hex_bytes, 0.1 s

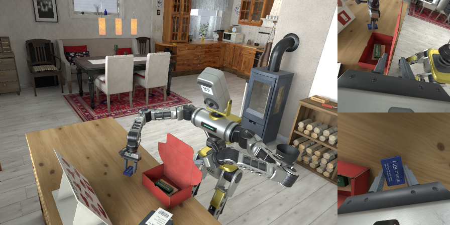R -175 903 1182, -6 99 -16, -92 0 38, 49. L 200 708 1032, -53 57 62, 76 0 65, 36. Base. Camera 1795, 2 40 92, 100 -6 0

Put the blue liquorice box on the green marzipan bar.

83477171E8237FF73C929800800800800800800AC0800800800
